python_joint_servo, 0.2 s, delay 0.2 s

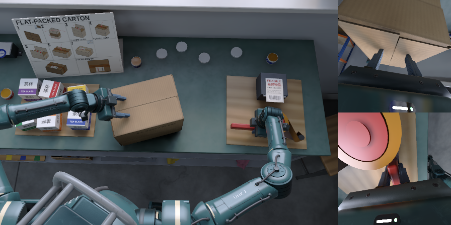R joints 83 66 -121 60 110 -56 -98, 442 -567 52, 2 2 -100, -100 6 -2, 22. L joints 93 33 -105 103 94 -37 -8, 475 -15 224, 17 -61 -77, 97 26 0, 60. Torso joints 492. Base. Camera 124 -194 1265, 30 0 -95, 2 -100 0
right.servo_j([1.446, 1.146, -2.106, 1.041, 1.911, -0.975, -1.708])
right.gripper.move(0.022)
left.servo_j([1.620, 0.568, -1.828, 1.795, 1.642, -0.653, -0.132])
left.gripper.move(0.060)
torso.move(0.492)
base.move(0.000, 0.000, 0.000)

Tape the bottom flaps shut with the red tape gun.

right.servo_j([1.555, 1.265, -2.046, 1.195, 1.894, -0.997, -1.517])
right.gripper.move(0.001)
left.servo_j([1.612, 0.561, -1.831, 1.787, 1.642, -0.653, -0.136])
